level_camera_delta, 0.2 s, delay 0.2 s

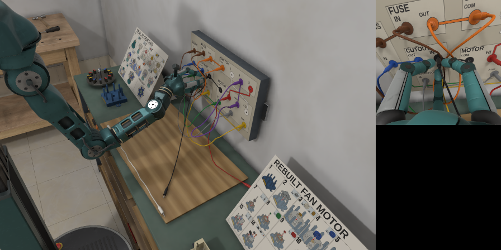R 64 626 1067, 88 0 48, 38 62 -69, 17, tips 0 -16 153, 14 8 153, -15 8 152. Base. Camera 1766, 1 63 77, 100 -2 0

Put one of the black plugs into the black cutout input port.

R499499500500500500490t500505500i495497500m504498500 B500500500
